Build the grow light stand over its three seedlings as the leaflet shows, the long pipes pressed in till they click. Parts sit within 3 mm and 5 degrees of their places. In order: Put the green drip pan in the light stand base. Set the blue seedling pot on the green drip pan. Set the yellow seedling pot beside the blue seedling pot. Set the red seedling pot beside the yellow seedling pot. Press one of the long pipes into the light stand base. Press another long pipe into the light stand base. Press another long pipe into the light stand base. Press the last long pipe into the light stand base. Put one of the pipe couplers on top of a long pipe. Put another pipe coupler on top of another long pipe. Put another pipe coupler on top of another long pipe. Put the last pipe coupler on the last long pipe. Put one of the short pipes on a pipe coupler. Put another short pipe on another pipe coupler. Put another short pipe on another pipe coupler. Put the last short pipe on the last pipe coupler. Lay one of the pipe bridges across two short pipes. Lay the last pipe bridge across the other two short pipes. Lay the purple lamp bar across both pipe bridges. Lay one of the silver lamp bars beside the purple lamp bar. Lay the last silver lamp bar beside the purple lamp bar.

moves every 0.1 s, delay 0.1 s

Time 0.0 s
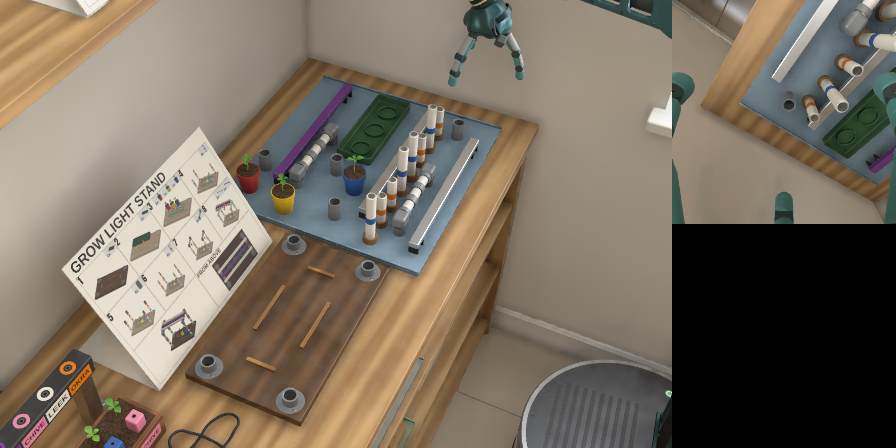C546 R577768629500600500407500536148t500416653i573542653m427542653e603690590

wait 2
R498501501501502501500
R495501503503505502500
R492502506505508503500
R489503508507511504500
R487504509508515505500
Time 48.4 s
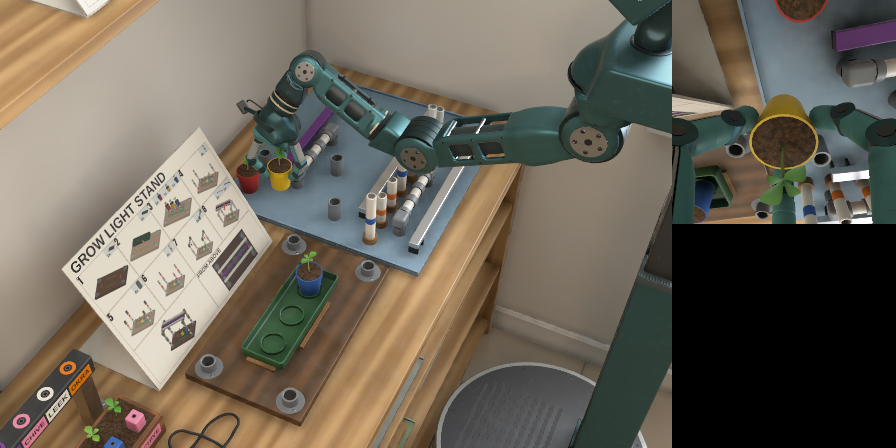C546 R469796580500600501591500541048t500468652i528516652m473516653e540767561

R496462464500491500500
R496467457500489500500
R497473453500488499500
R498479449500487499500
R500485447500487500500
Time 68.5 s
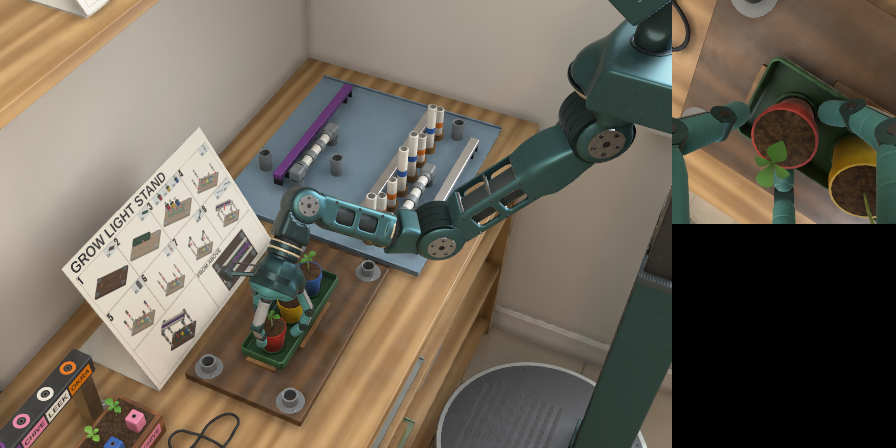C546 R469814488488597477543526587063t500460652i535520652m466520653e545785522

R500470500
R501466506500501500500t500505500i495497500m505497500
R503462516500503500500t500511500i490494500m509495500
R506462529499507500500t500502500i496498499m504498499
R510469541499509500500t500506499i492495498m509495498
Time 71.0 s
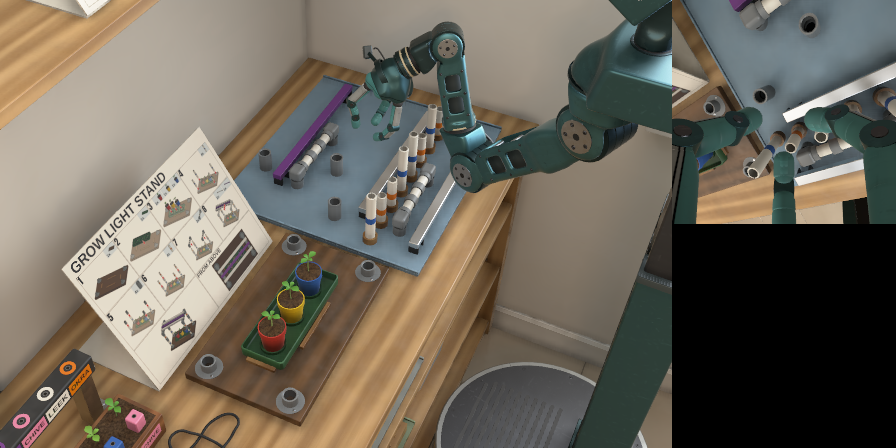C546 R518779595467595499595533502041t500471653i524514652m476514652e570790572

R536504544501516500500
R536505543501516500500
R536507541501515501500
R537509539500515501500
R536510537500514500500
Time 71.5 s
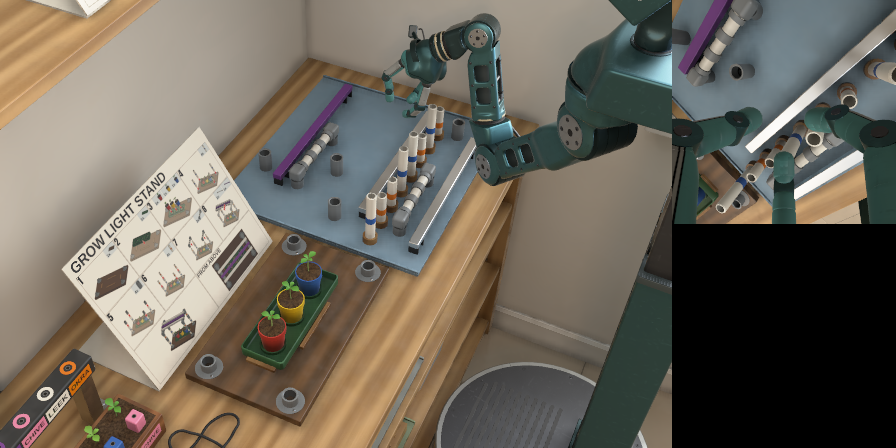C546 R537782617467594509591535476041t500471653i524514652m476514652e584792578

R535512535501513500500
R531515529501511500500
R525519523501509500500
R516517515501506500500
R507510506
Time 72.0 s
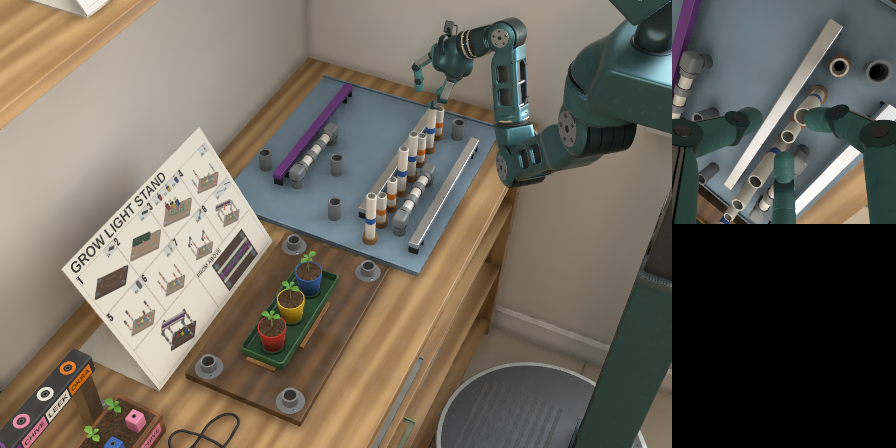C546 R553790632469594516584535458041t500471653i524514652m476514652e595794578

R502502501
R500499500500500500500
hold
R500503499
R500509499
R499514499
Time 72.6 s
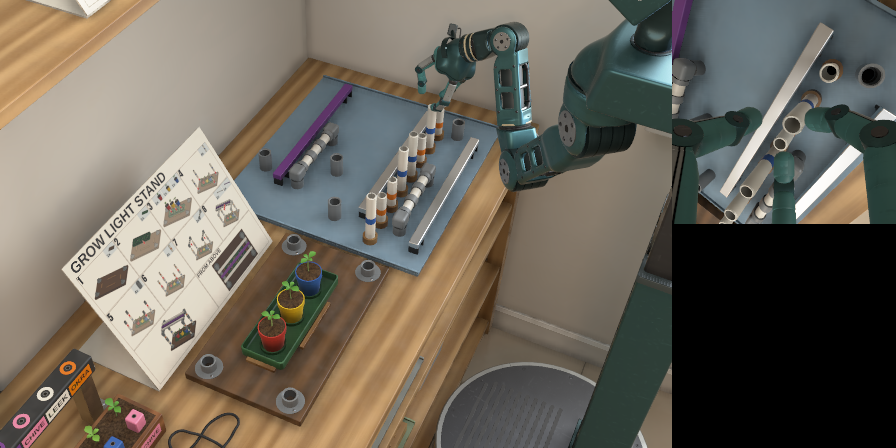C546 R554792633469594516583535457041t500471653i524514652m476514652e596796577

R499516499500501500500
R500515500
R500515500
R500514500
R500513500
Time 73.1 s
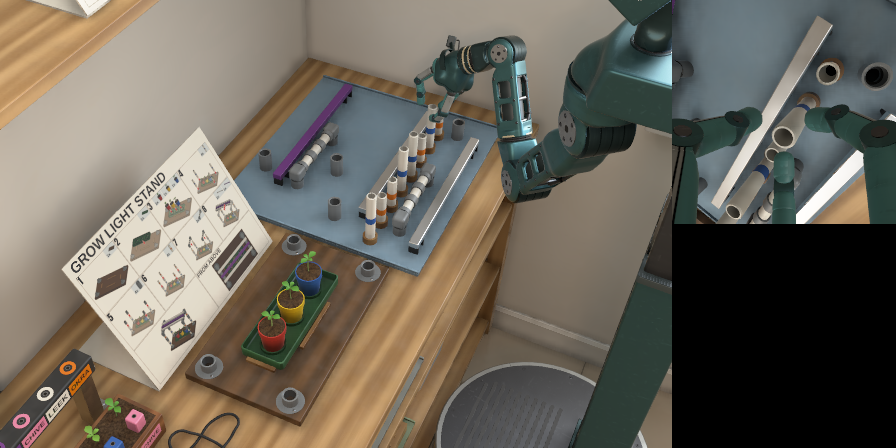C546 R554800633469594516583535457041t500471653i524514652m476514652e597799572

R500510500
R500508500
R500506500
R500503500
hold
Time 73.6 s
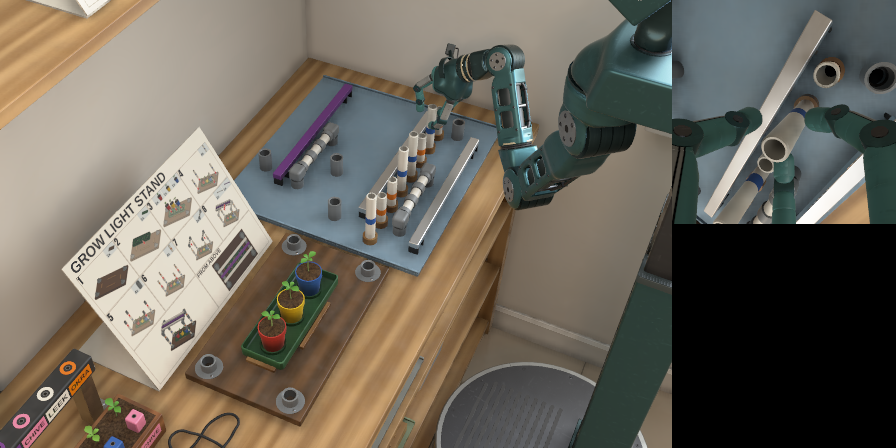C546 R554804633469594516583535456041t500471653i524514652m476514652e598801569

hold
Rt500505500i496498500m504498500
hold
Rt500505500i496497500m504497500
Rt500505500i496497500m504497500
Rt500505500i496497500m504497500
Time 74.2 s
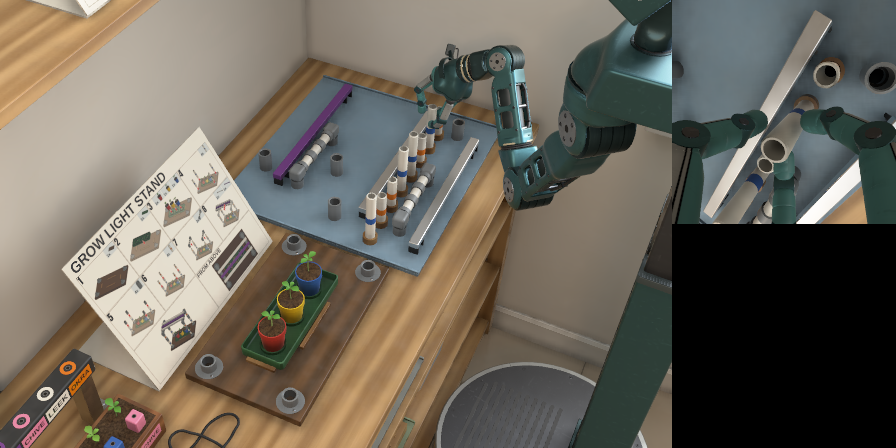C546 R554804633469594516583535456031t500476652i521512652m479512653e598801569

Rt500505500i496497500m505497500
Rt500505500i495497500m505497500
Rt500505500i495497500m505497500
Rt500501500i499500500m502499500
Rt500506497i492496496m508495496
Rt500512494i485491491m515491491
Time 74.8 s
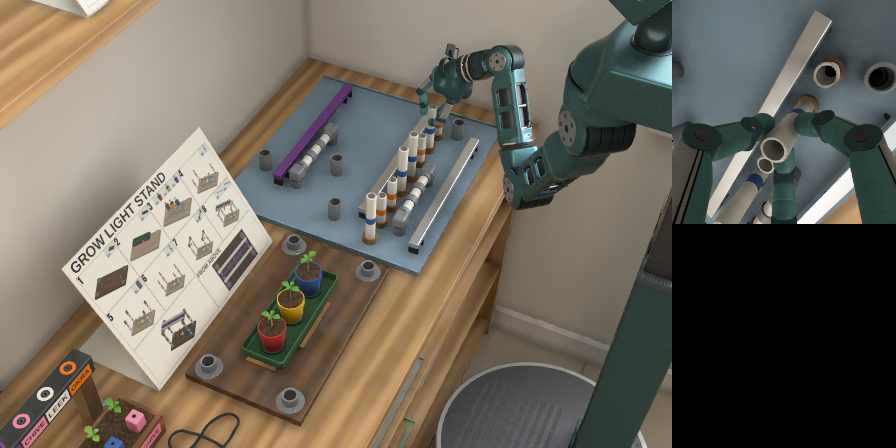C546 R554804633469594516583535457020t500482653i516509653m485509653e598801569

Rt500516491i479488486m521488486
R500498500500500499500i480488487
R500494500499500497500m519489488
R499489500498500496500t500514493
R499486500497500496500
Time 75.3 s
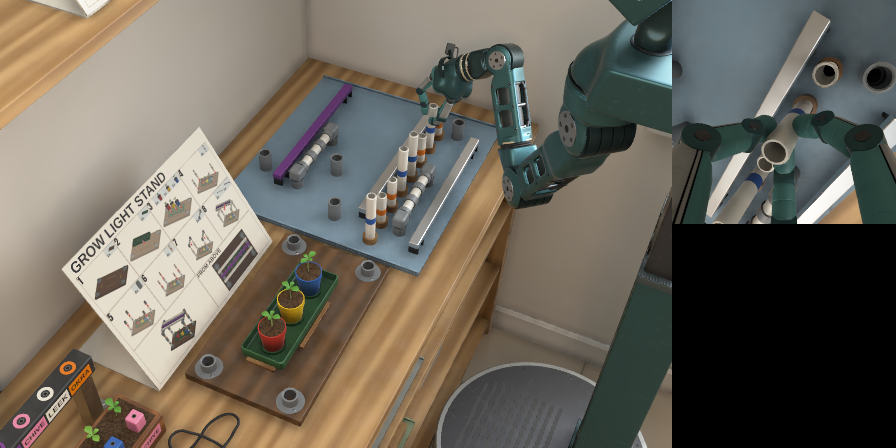C546 R554803633471594516584533456016t500484651i515508652m486508652e597800570

R499484500498500497500
R499483500
R500486500
R500492500
hold
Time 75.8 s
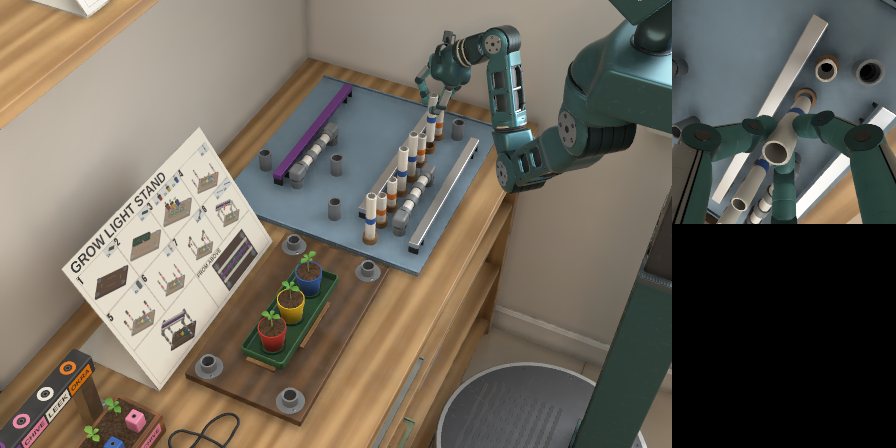C546 R553796633475596513585529455016t500484651i515508652m486508652e594796576

hold
hold
R492486499500498500500
R482473497500497500500
R469469494500495500500
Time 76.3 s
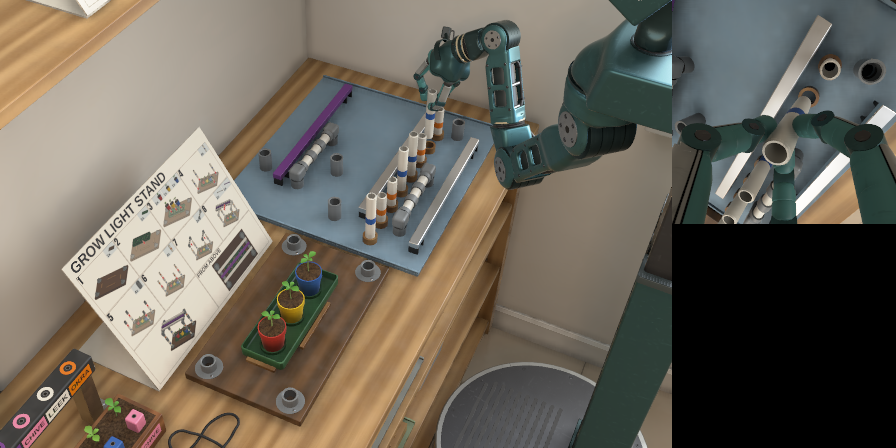C546 R551792633474596513585529457016t500484651i515508652m486508652e594795578

R460474491500493500500
R453479488500491500500
R450482486500491500500
R448486482500491501500
R448488480500491501500
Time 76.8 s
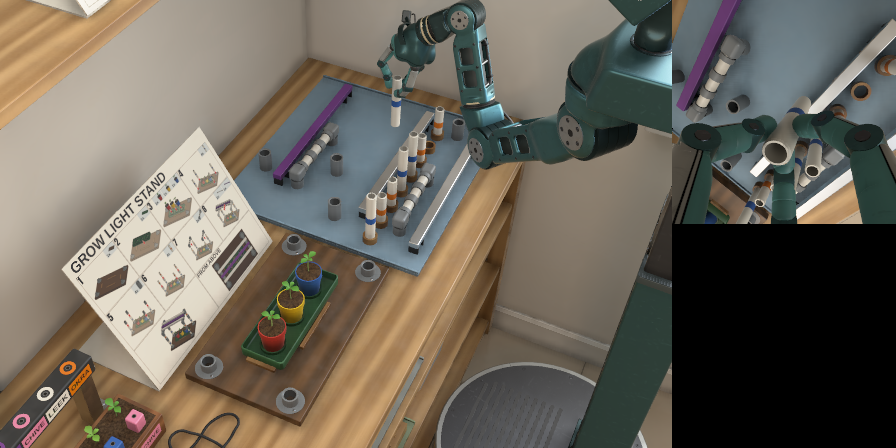C546 R529780627473596509591528468016t500484651i515508652m486508652e580785584

R449490477500491500500
R450491474500490500500
R451493471500490501500
R452493470500491501500
R454495468500492501500
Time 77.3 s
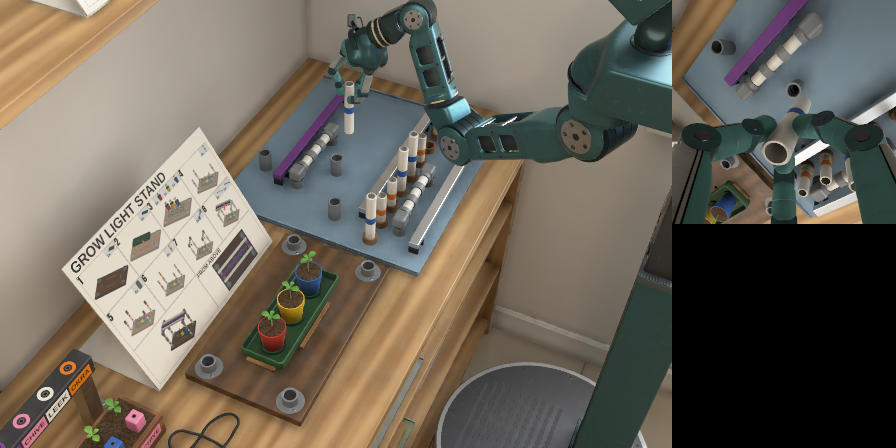C546 R503776614472596504595528484016t500484651i515508652m486508652e564778580

R455495465501491501500
R457497463500491500500
R458496461500491500500
R460498459500492501500
R462498458500492501500i480489488m520490488
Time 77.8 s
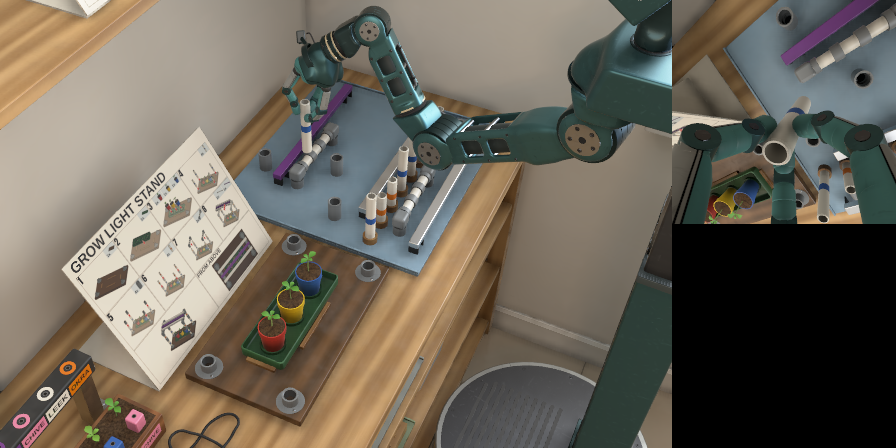C546 R481774596472596500596528499016t500484651i515508652m486508652e550773571

R464499456500492501500
R465499455500492500500
R467500453500492500500
R469500452500492501500
R472500451500492501500
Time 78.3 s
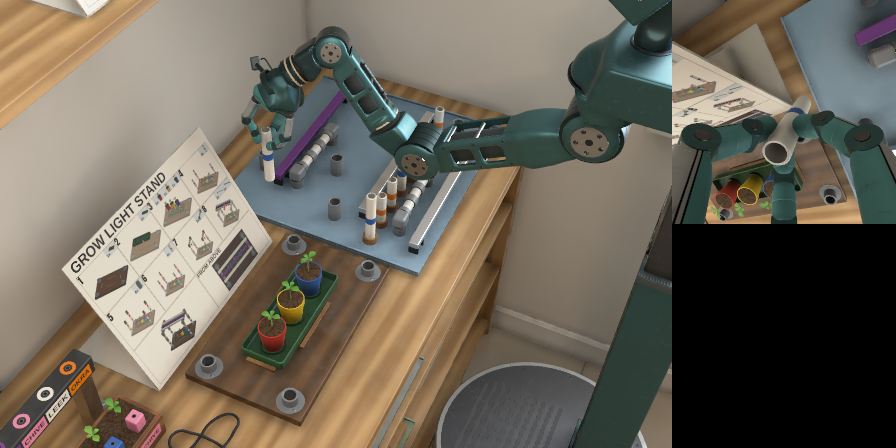C546 R462773572472596496595528513016t500484651i515508652m486508652e540769559

R473501450500492501500i480489488m520490488
R476502449500492500500i480489488m520490488
R477503448500492500500i480489488m520490488
R480503447500492501500i480489488m520490488
R482504446500492501500i480489488m520490488
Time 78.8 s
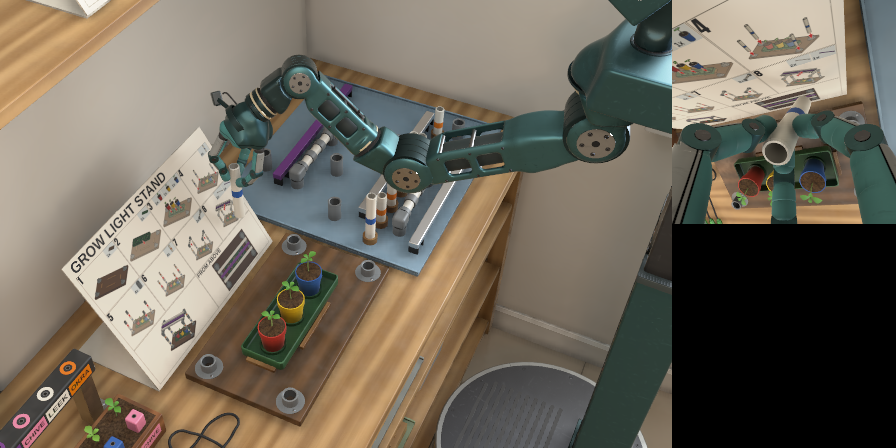C546 R449775546473596492592528526016t500484651i515508652m486508652e533764545

R484504445500492501500i480489488m520490488
R485505445500493500500i480489488m520490488
R488506445500493500500i480489488m520490488
R490506445499493500500i480489488m520490488
R492508445499493501500i480489488m520490488
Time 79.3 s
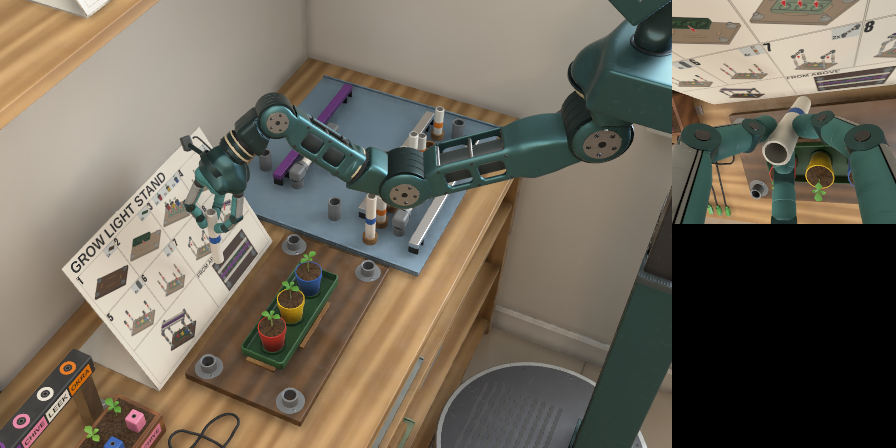C546 R441777517474596489588528539016t500484651i515508652m486508652e529760531

R494509444500493501500i480489488m520490488
R496511445500493501500i480489488m520490488
R498512447500493500500i480489488m520490488
R500516451500494500500i480490488m520490488
R501518455500495500500i480490488m520490488
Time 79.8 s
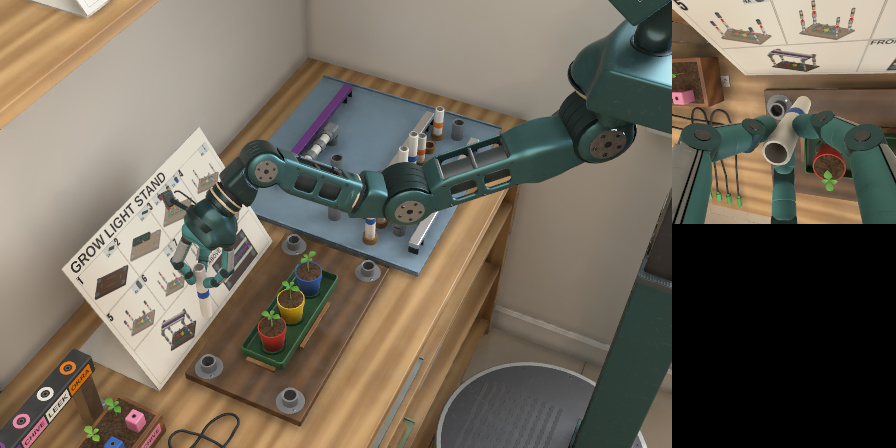C546 R439783489475596486582529549016t500484651i515508652m486508652e528757517

R501522465499496501500i480490488m521490488
R501523475499497501500i480490488m521490488
R501517487500498500500t500513494i480490488m521490488
Ri480490488m521490488
R500500500i480490488m521490488
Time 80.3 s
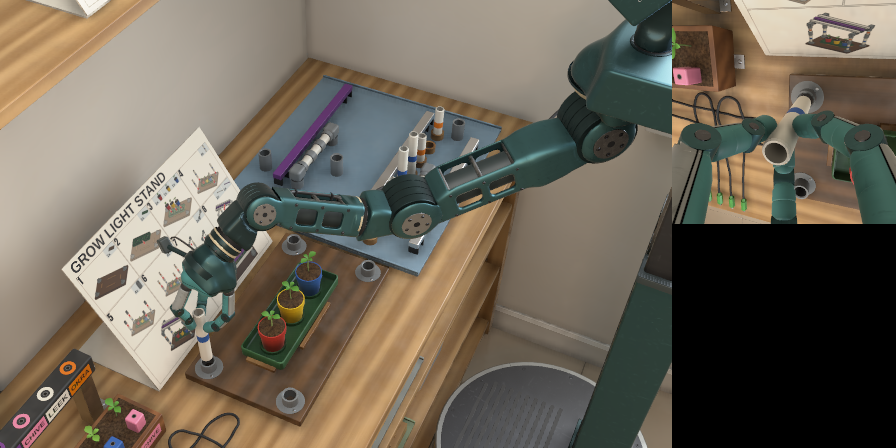C546 R439793475476596484579529554016t500484652i515508652m486508652e530757509

Ri480490487m521490487
Ri480490487m521490487
R500502501499500500500i480490488m521490487
R500504502i480490488m521490487
R501505502i480490488m521491487
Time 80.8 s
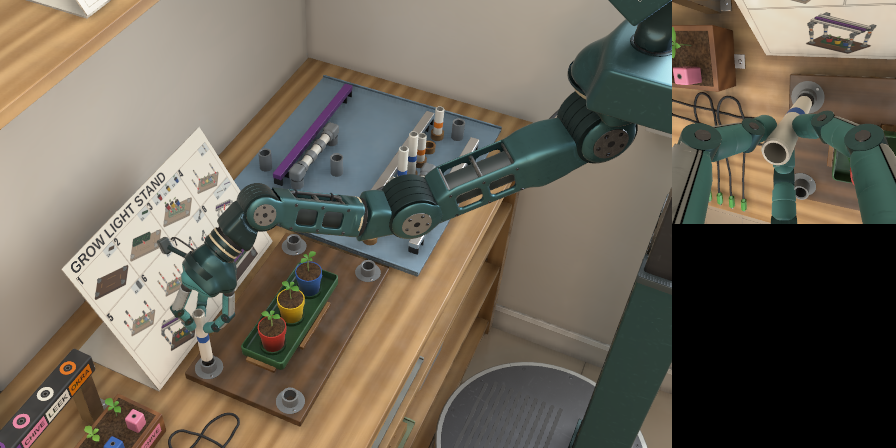C546 R439793475476596483579529554016t500484652i515508652m486508652e530757509

R501505501i480490488m521491487
R501505501499500500500i480490488m521491487
R500505500i480490488m521491487
R500505500i480490488m521491487
R500506500i480490488m521491487
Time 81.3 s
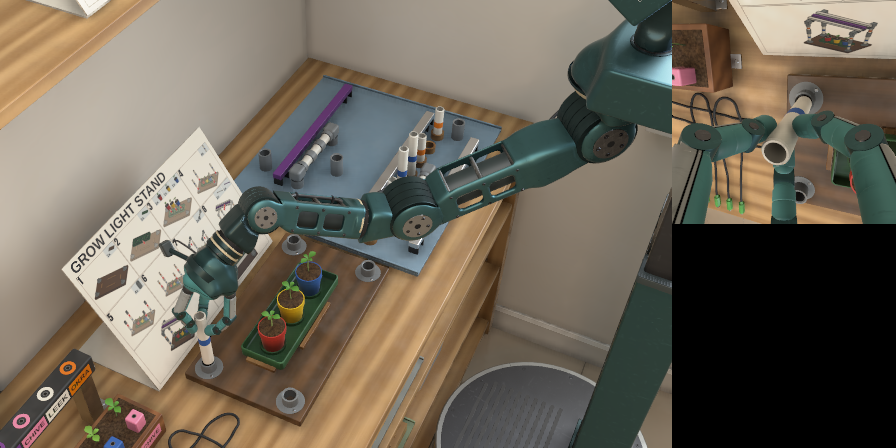C546 R440796476476595482579530553016t500484652i515508652m486508652e530759510

R500506500i480490488m521491487
R500505500i480490488m521491487
R501505500i480490488m521491487
R501505500i480490488m521491487
R500506500i480490488m521491487
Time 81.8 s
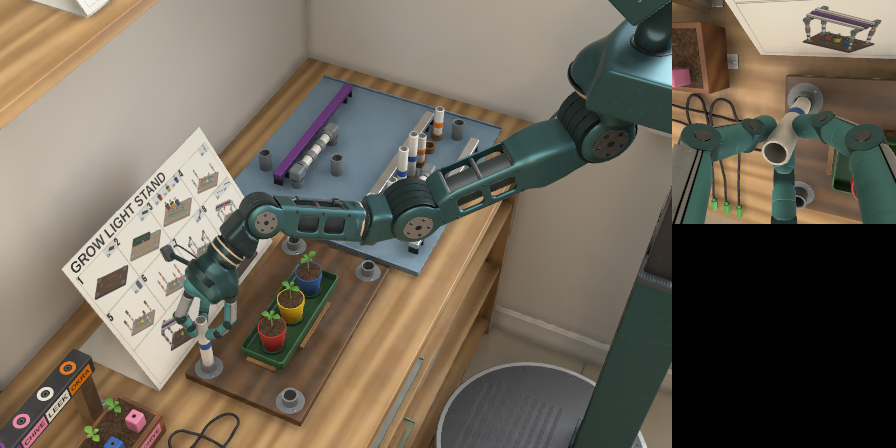C546 R440799476476595482579530553016t500484652i515508652m486508652e531760510

R500506500i480490488m521491487
R500506501i480490488m521491487
R500505501i480490488m521491487
Ri480490488m521491487
Ri480490488m521491487
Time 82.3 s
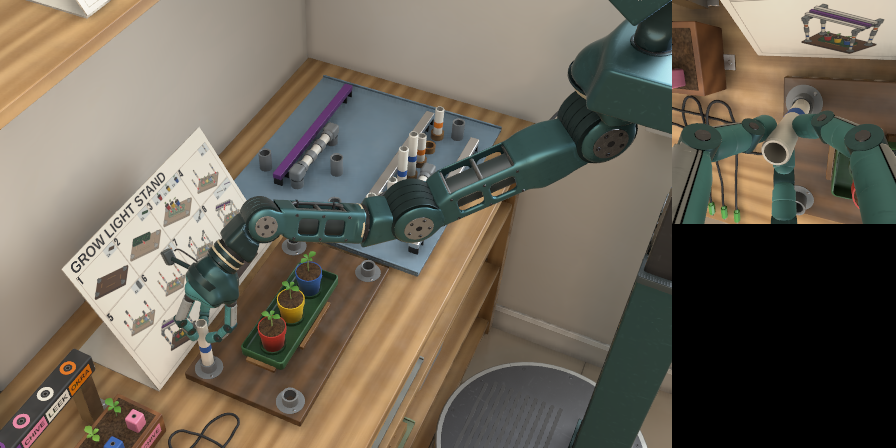C546 R439801476476595482579530553016t500484652i515508652m486508652e531761510

Ri480490488m521491487
Ri480490488m521491487
Rt500518490i475487483m526488482
Rt500531479i461479465m539480464
R501503500t500540468i454474447m546475446
R500506500t500539468i454474446m546475446
R500509499i454474447m546475447
R500512499i454474447m546475447
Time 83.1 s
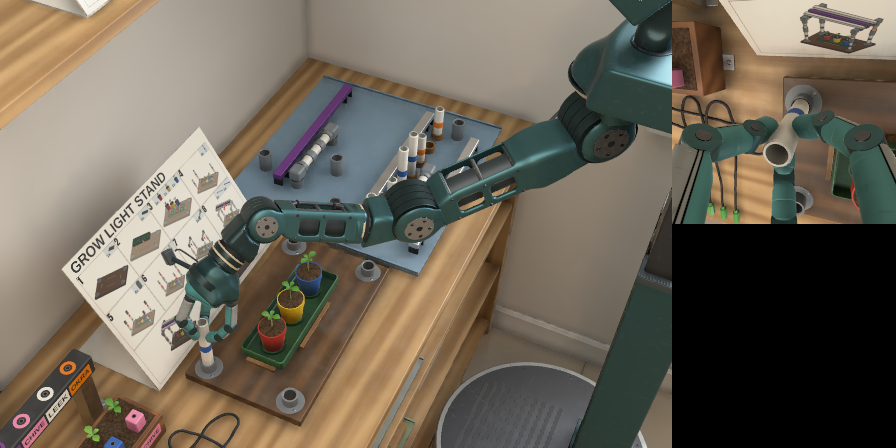C546 R439801476475595482579530553014t500486651i514508651m487507651e531761510

R501516500i454474447m546475447
R501519500i454474448m546475448
R501522500
hold
hold
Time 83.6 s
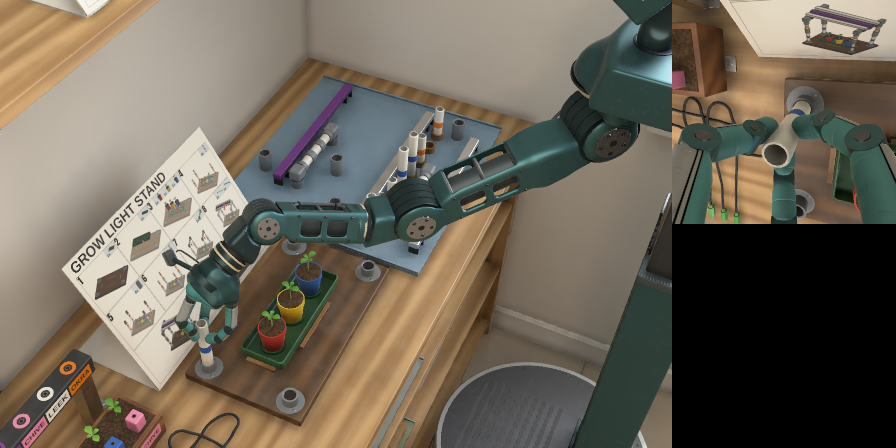C546 R439802476474595482579532553014t500486650i514508650m487507650e531761510

R501515500
R501508500
R501501500
R501496500
R501495500
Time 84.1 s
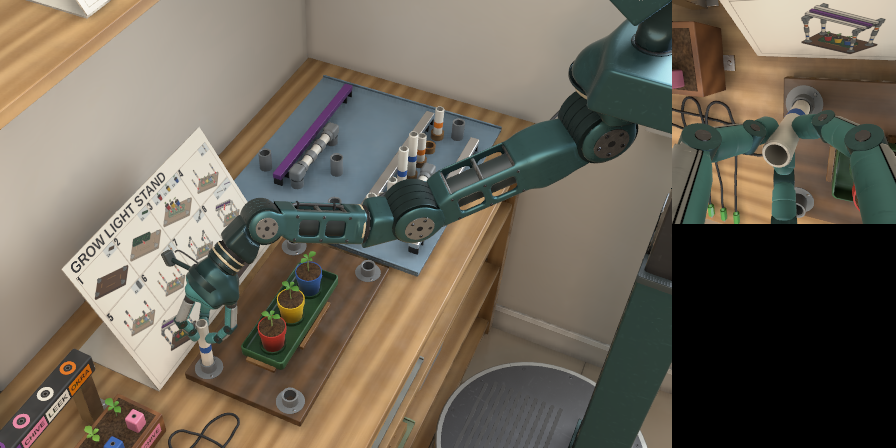C546 R439802476476595483579530553014t500486650i514508651m487507650e531761510

hold
hold
R502498501500500500500
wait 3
Rt500526483i467481473m533481473
Rt500505498i493496497m507496497
Rt500499500i500500501m500500501
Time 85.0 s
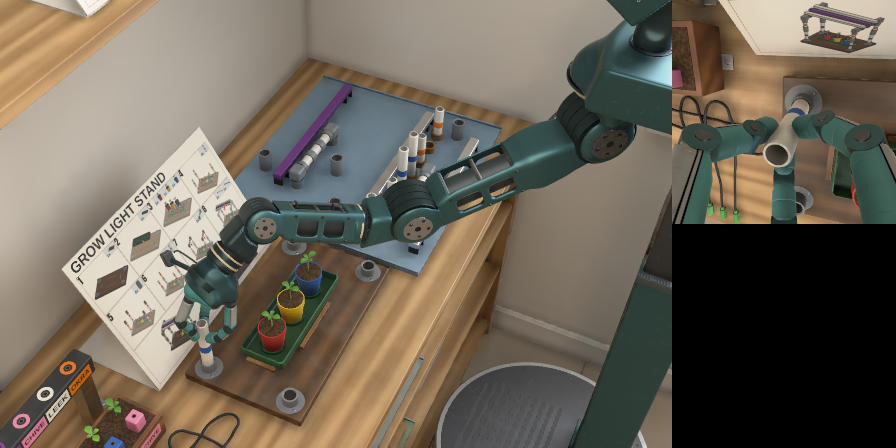C546 R439801476477596483579529554014t500486650i514508651m487508651e531760510

R501499500t500499500i501500500m499500500
Rt500499499i501500499m499501499
Rt500499499i501501499m499501499
Rt500496500i504502500m495503500
Rt500494501i505503501m494503501
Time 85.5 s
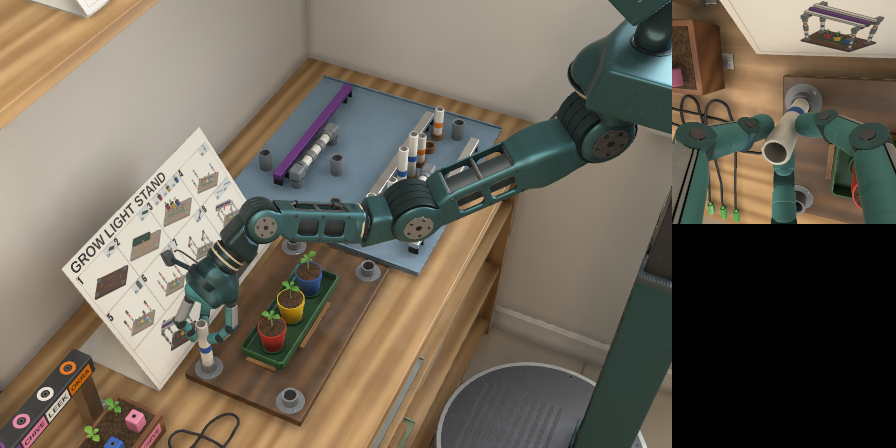C546 R440801476477596483579529554021t500482651i517510651m485509651e531760510

Rt500494501i504502501
Rt500497501
R500497501
R500488501
R499478501
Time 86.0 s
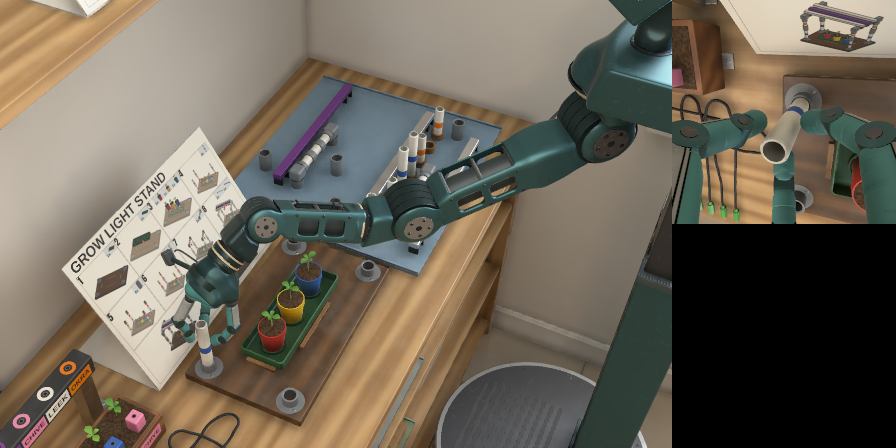C546 R440801476477596483579529553032t500475652i521512652m479512652e531760510

R499474500
R500478500
R500488500
R500496500
hold
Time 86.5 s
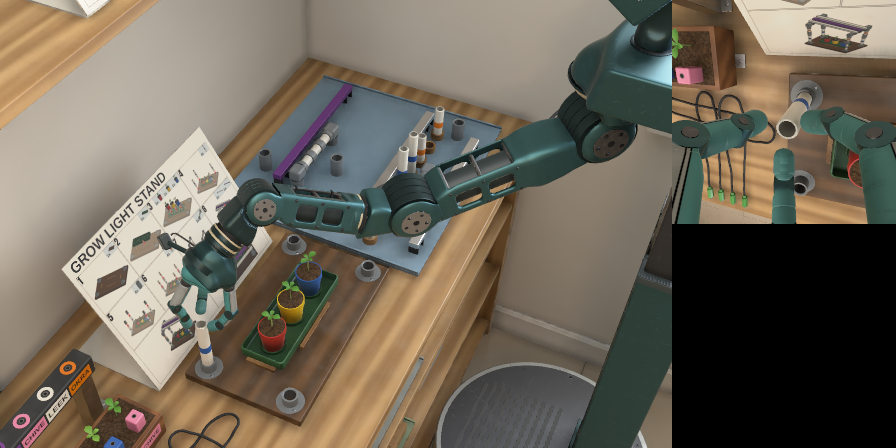C546 R440791476476596483579529553032t500476652i521512652m479512652e530757510

hold
R500499500
R500495500e500497500
R500489500e500491501
R500483500e500485501
R500478500e500481500
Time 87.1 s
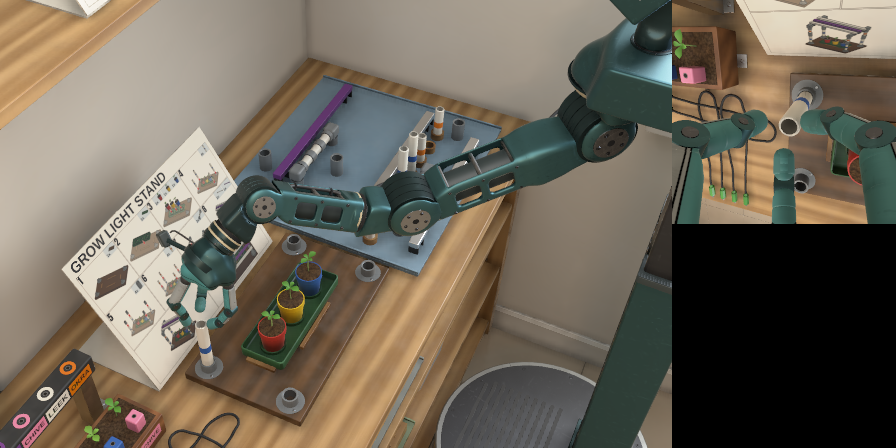C546 R439789476477596483579529553032t500476652i521512652m479512652e529755510

R501478500e500481500
R501479500e500481500
R500481500e500481501
R500483500e500482501
R500482500e500481501
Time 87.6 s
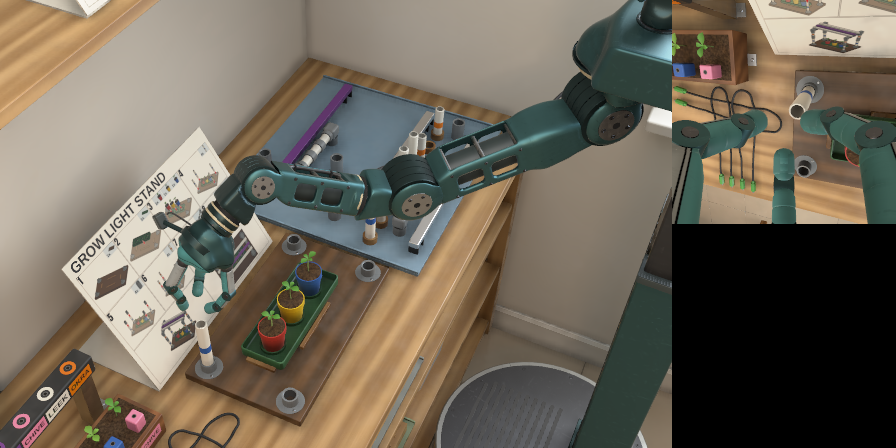C546 R440778476477596483579529554032t500476652i521512652m479512652e529745509

R500480500e500480501
R500481500e500481501
R500482500e500482501
R500483500e500483501
R500482500e500483501
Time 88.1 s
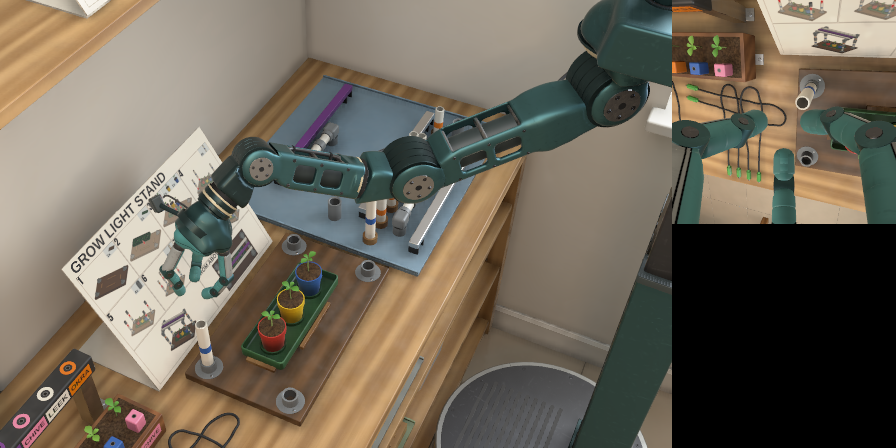C546 R440768476477596483579529553032t500476652i521512652m479512652e529736509

R500483500e501483501
R500483500e501482501
R500481500e500481501
R500481500e500482501
R500483501e500484501
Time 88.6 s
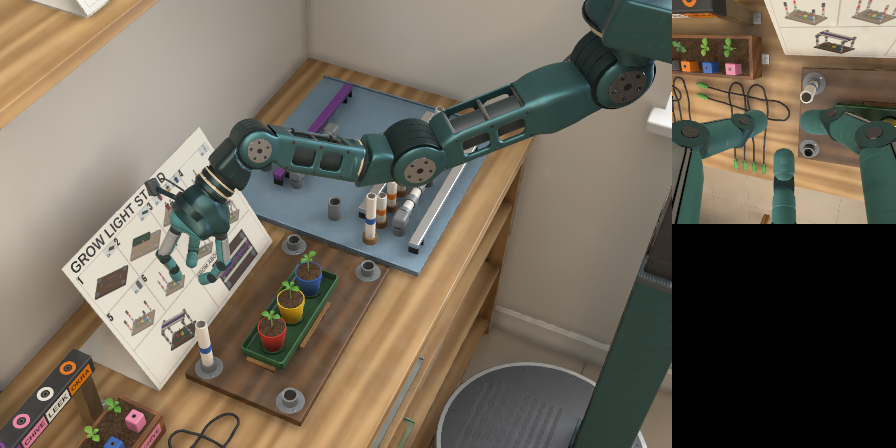C546 R440759476476596483579529553032t500476652i521512652m479512652e529726509

R500485501e501485501
R500484500e501484501
R500483500e501483500
R500482500e501482500
R501485500e501483501
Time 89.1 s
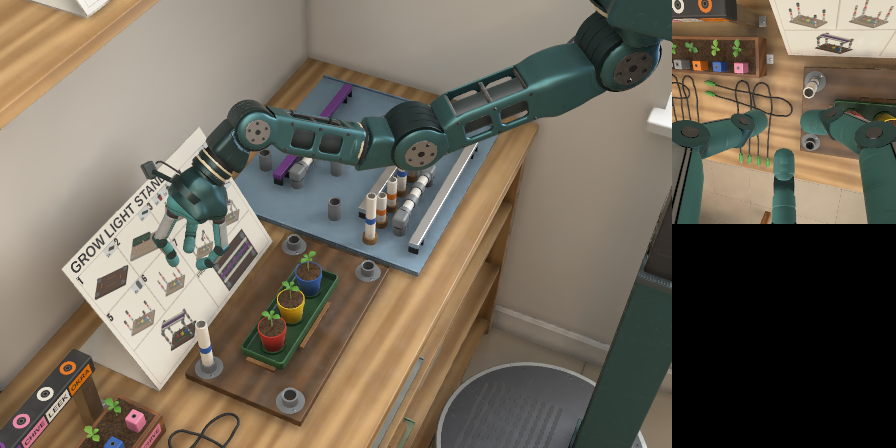C546 R439750476476596483579529553032t500476652i521512652m479512652e529718510

R500489500e501486501
Re501492501
R500499500
hold
hold
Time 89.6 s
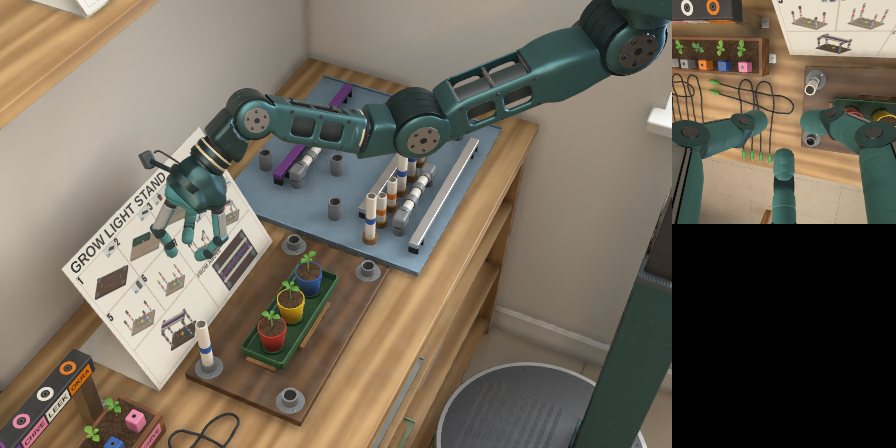C546 R440746476477596483579529553032t500476652i521512652m479512652e530712510

hold
R505504514500502500500
R510509529500504499500
R515515540501505497500
R517515543502505497500
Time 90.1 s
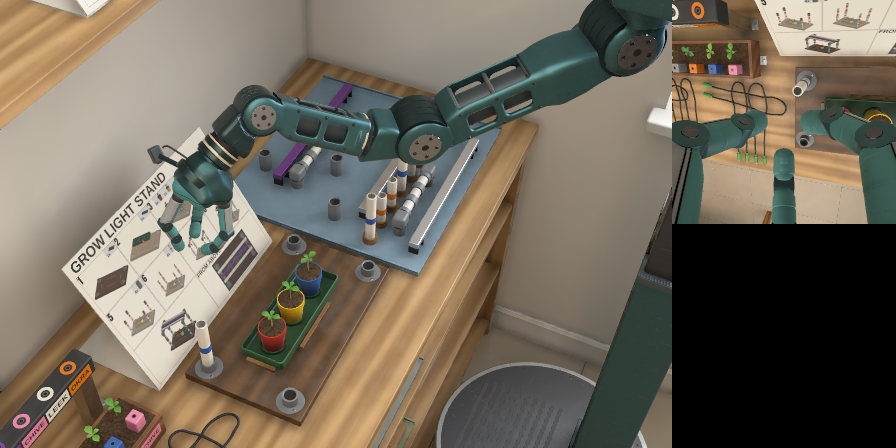C546 R442749483477596484581528551032t500476652i521512652m479512652e531717512

R520516545502506497500
R522517544502506497500
R524518544502506497500
R526518544502506497500
R528518544502507496500
